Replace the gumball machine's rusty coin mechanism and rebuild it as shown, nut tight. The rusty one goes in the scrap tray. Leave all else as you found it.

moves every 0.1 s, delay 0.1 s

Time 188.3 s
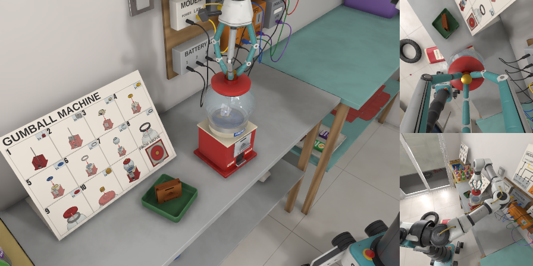C543 R521623441501600500540500592021t500484697i515508698m485507698e585568500

R503496500500564501500e501498501
R503496500500564500500
R503496500500565500500
R503496500500565500500
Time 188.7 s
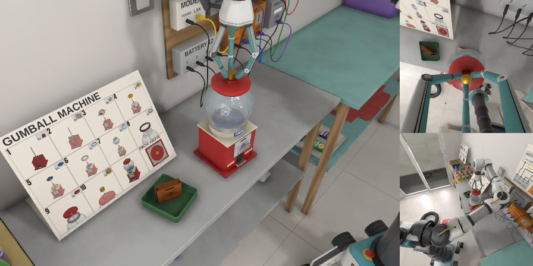C543 R521623441500600500594500535021t500484697i515508698m485507698e585568501

R503496499501564500500
R503496499500564500500
R503496499500564500500e500496499
R503496499500564500500
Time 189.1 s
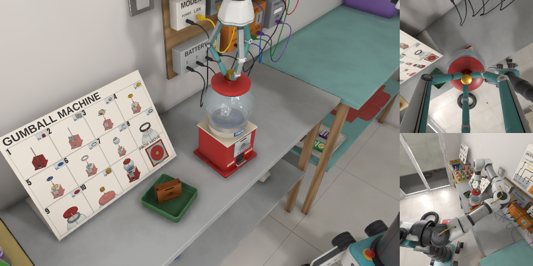C543 R521623441500600500594500465021t500484697i514509698m485507698e585568501

R503496499501564500500
R503496499500564500500m540480479
R503496499500564500500
R503496499500564500500
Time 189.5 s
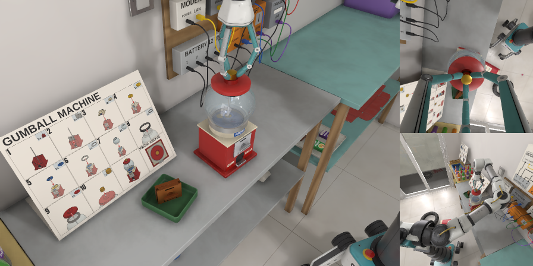C543 R521623441500600500540500408021t500484697i514509698m485507698e585567501

R503496499500564500500e500496499
R503496499500561500500t500521492i471484487m531484486
R503496499500542500500t500507498i490494497m511494497
R502497499500521500500t500499500i501500500m499500500
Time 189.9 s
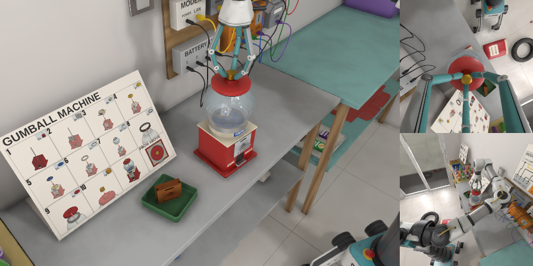C543 R521623441500600500462500407021t500484697i514509698m485508698e586566501

R502497499t500499500i501501500m499500500
Rt500499499i501501499m499500499
Rt500498499i501501499m499500499
Rt500496500i503502500m498501499
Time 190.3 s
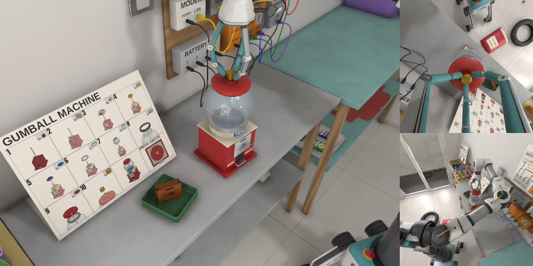C543 R521622441500600500446500416026t500481697i517510698m482509699e586566501

hold
Rt500500501
Rt500498502i502501501m497503501
Rt500497502i503501501
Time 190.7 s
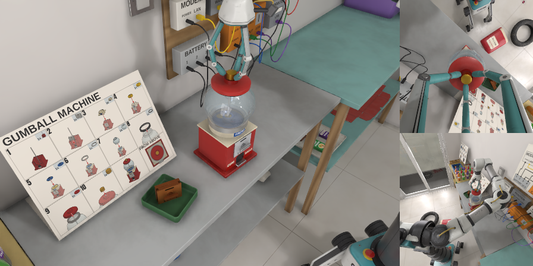C543 R522622441500600500446500416032t500478698i519512698m480510698e586566501

Rt500496501i503501501
hold
Rt500498500m499501500
R502499499500496500500
R502499499500478500500
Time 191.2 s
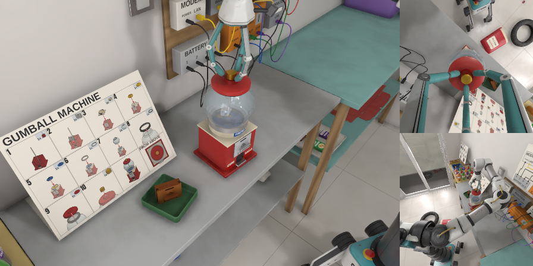C543 R521622441500600500446500416040t500474699i522513699m477513699e586566501

R502498499500458500500
R502498499500444500500
R501498499500439500500
R501499499500438501500
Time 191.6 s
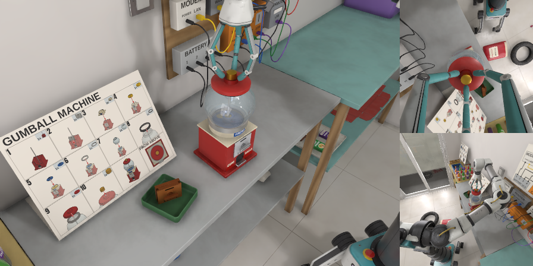C543 R522622441501600500486500401040t500473699i522513699m477513699e585566501

R501499499500438501500e499502500
R502498499500438500500
R502498499500438500500
R502499499500438500500
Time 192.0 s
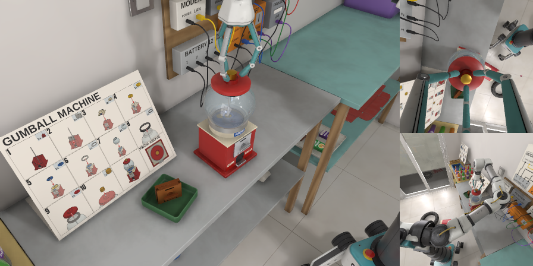C543 R521622441500600500559499420040t500473699i522513699m477513699e585567501

R501499500500438501500e501500501
R502498500500438501500
R502498499500438501500
R502498499500438500500
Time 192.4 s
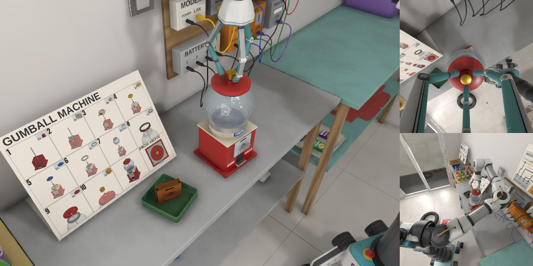C543 R522622441500600500600500495040t500473699i522513699m477513699e585567501

R501499499500438500500
R502499499500438500500
R502498499500438500500
R502498499500438500500e500499500
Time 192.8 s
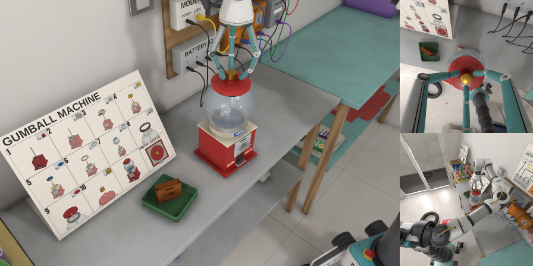C543 R521622441501600500581500559040t500473699i522513699m477513699e585568500

R501499500500438500500
R501499499500438501500
R502499500500438501500
R502498500500438500500
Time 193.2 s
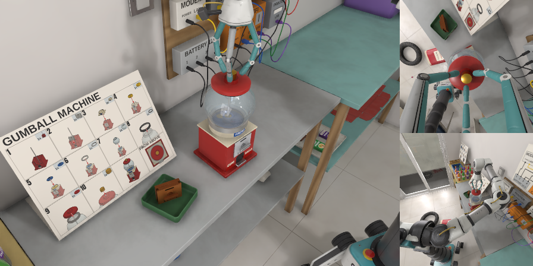C543 R521622441501600500516500599040t500473699i522513699m477513699e585568500

R502498499500438500500t500502500i498499500m502499500
R502498498500438500500t500504500i496498500m504498500
R502499499500441500500t500504500e500499500
R501499500500460500500t500504500i496498500m504498500
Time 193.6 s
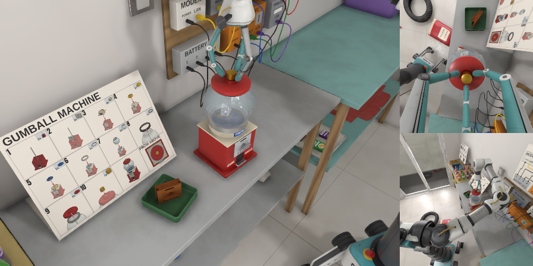C543 R522622441500600500442500581036t500475699i521512699m478512699e585569500

R501498499500480500500t500504500i496497500m504498500
Rt500504500i496497500m504498500
R502499499500503500500t500504500i500499500m504498500
R502499499500522500500t500504500m504498500
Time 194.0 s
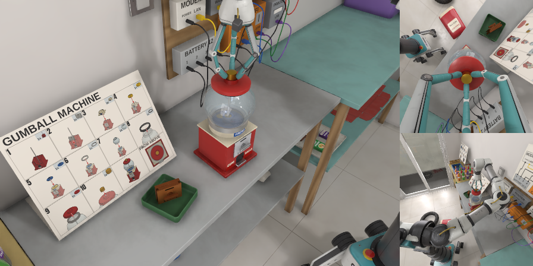C543 R521622441500600500417500555026t500481699i517510700m483510699e585569500

R502499500500542500500t500505499i492495498m507496498
R502498499500555500500t500516494i475486490m520487491
R501498499500560500500t500523491i466483485m528482486
R502498499500561500500
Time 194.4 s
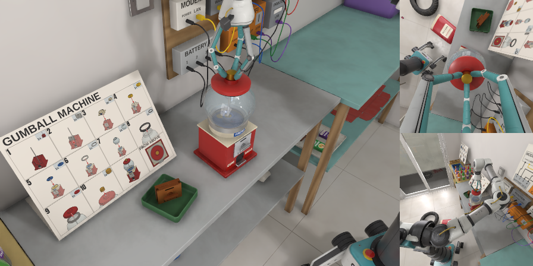C543 R521622441501600500455500589022t500483699i516508699m486509699e585569500

R502498500500562500500
R502498500500562500500e501498501
R502497500501561500500t500523491i466483484m529482486
R502497500501561500500t500527489i462481481m533480483
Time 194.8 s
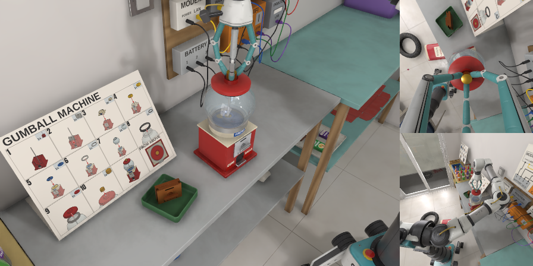C543 R521623441501600500521500598021t500484699i516508699m486509699e585569500

R502498500501561500500t500530487i459479479m537478480
R503497500500562501500t500531486i457478477m539477478
R503497500500562501500i458477477
R503497500500561500500e501498501
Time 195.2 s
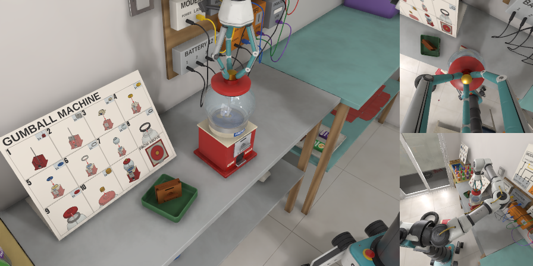C543 R521623441500600500583500556021t500484698i515509699m486508699e585568500

R503497500500561500500
R503497500500561500500
R503497500500562500500
R503497499500562500500i460477478m541479478
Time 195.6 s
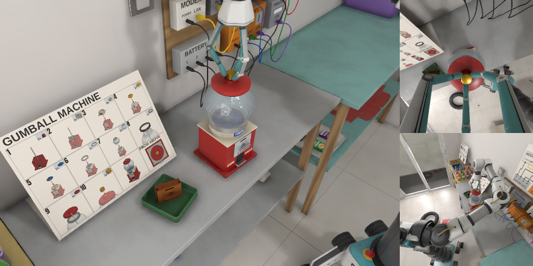C543 R521623441500600500598500482020t500484698i514509699m485507699e585568501

R503497499500558500500e501497500
R503497499500540500500
hold
hold
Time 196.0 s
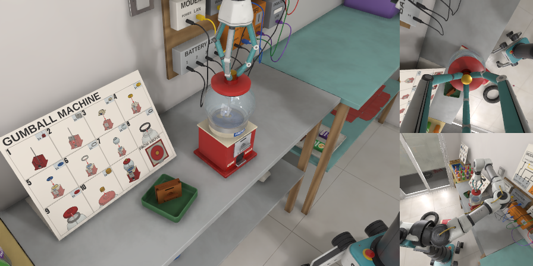C543 R521623441500600500562500421020t500484698i514508699m485508699e585567501

hold
hold
R503497499501508500500
R503497499501516500500
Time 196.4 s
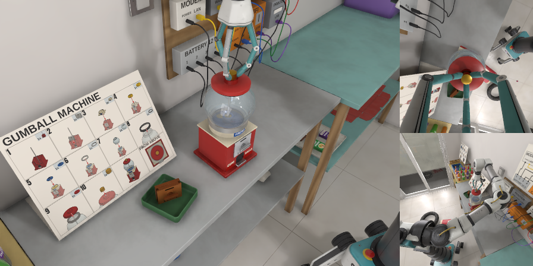C543 R521623441500600500560499420020t500484698i515508699m485508699e585567501

R503497499501521500500
R503497499500522500500
R503497499500523500500
R503497499500523501500i458478477
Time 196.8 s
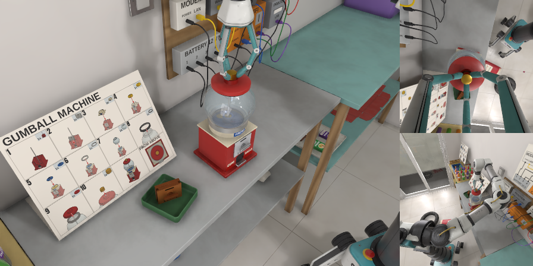C543 R521623441501600500541500409020t500484698i515508699m486509699e585567500

R504497499500523501500
R504497499500521500500
R503497499500515500500t500530487i458479478m539476478
hold
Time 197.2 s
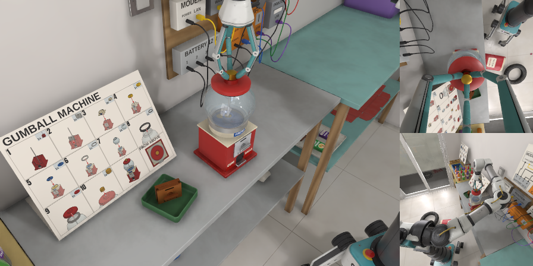C543 R521623441500600500513500401020t500484698i515508699m486509699e586567501

hold
Ri457480478m539475478
hold
Rt500523491i466485485m530481485
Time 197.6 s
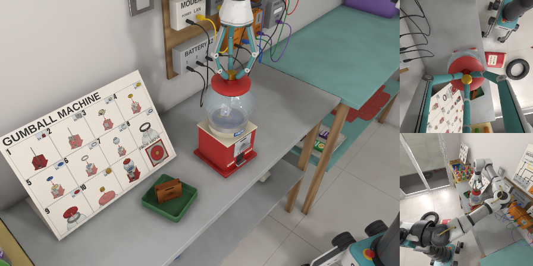C543 R521623441500600500507500400020t500484698i515508699m486509699e586567501

Rt500508497i488494496m511493496
Rt500499500i501500500m500501500
Rt500499500i501500500m499501500
R503497499t500499500i501501500m499501500
Rt500499500i502501500m499501500
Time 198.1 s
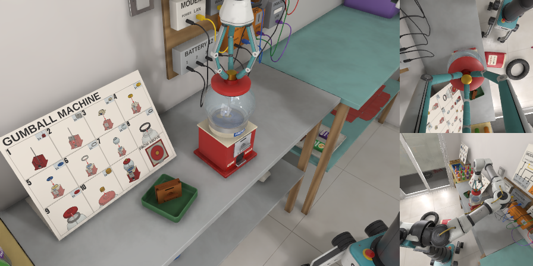C543 R521622441500600500507500400026t500482698i517509700m483511699e585567501

Rt500494500i506503500m496503500
Rt500491501i506504500m493504500
Rt500493501m494502500
Ri502502500
